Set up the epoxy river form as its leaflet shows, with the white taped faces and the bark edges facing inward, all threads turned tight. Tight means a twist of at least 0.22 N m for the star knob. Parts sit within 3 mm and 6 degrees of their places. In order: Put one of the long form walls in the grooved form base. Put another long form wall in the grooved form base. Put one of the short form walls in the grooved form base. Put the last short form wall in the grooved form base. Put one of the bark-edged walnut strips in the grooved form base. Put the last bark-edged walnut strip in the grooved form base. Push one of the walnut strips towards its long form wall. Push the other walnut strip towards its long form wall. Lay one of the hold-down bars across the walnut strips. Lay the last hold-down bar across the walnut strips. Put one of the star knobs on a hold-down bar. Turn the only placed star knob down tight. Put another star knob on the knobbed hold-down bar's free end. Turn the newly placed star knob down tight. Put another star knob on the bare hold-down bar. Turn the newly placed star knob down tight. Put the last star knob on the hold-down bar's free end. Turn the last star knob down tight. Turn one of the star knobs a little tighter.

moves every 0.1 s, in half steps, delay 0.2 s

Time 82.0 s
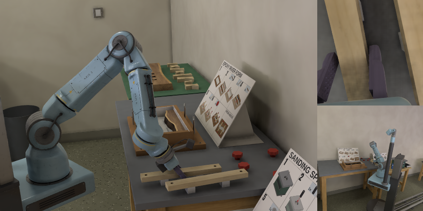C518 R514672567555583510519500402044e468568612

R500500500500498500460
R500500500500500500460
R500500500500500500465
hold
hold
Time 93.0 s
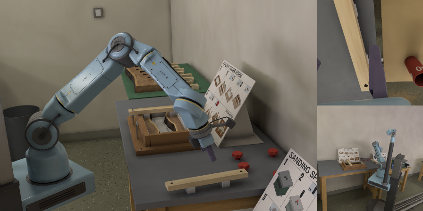C518 R537647545534594509526500404072e470568597

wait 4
R501500502
hold
hold
hold
R496514508500500500472
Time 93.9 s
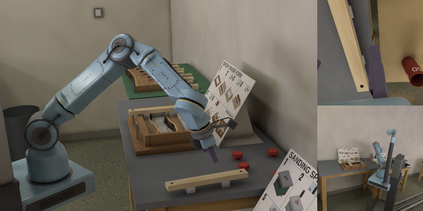C518 R537647545534594509526500404072e470568597

R490530517
R485550530
R481564535500498500500e512516528
R486564529e515522521
R495554518
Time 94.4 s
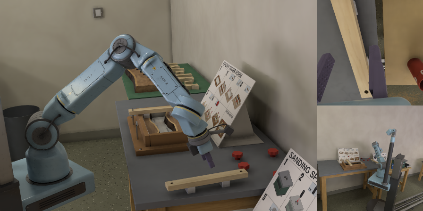C518 R534657551534594509527500404044e472570602

R501546509
R505546507
R505540504
R504532502
R502518503
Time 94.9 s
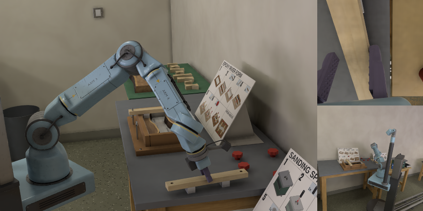C518 R534671554534594509527499404044e476576602

hold
hold
R500500500500500500460
R500500500500500500460
R500500500500500500460
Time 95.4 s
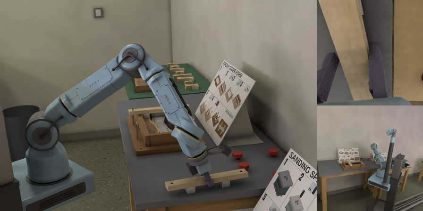C518 R534673554534594509527500404042e477577602

R502500499500500500468
hold
R500500500
hold
hold
